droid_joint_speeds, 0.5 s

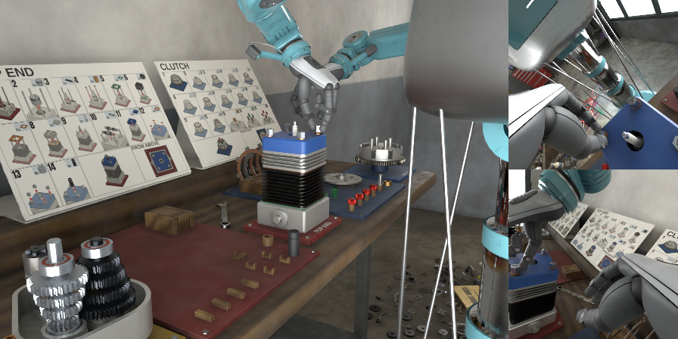R joints 50 4 -28 36 79 -71 -53, 515 -29 211, -32 39 -86, 52 84 19, 21, tips 15 29 125, 21 65 125, 4 65 125. L joints 61 11 -78 58 95 -95 -116, 393 65 203, 1 -2 -100, 95 32 0, 1, tips 15 -36 124, 16 -58 125, 7 -45 63. Torso joints 512. Base. Camera -311 704 340, 80 -55 -23, -57 -82 -1

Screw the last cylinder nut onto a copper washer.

[0.00, 0.00, 0.00, -0.01, 0.00, 0.00, 0.00, 0.78, 0.000, 0.000, 0.000, 0.000, 0.000, 0.000, 0.000, 0.000, 0.000, 0.10, -0.30, -0.23, -0.25, -0.24, -0.33, -0.86, 1.00, 0.000, 0.000, 0.000, 0.000, 0.000, 0.000, 0.000, 0.000, 0.000, 0.000, 0.000, 0.000, 0.000]
